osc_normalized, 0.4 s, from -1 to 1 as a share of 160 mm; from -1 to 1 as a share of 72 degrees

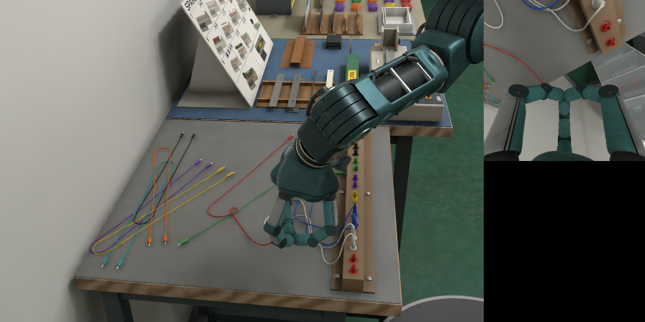R 417 297 85, 17 21 -96, -42 90 12, 2, tips 0 -9 136, 7 4 136, -9 5 137. Base. Camera 349 978 677, 16 -83 -54, -99 -16 -6

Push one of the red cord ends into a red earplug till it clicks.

[-0.493, 0.013, 0.001, -0.262, 0.186, 0.521, 1.00, 0.000, 0.000, 0.000, 0.000, 0.000, 0.000, 0.000, 0.000, 0.000, 0.000, 0.000, 0.000]
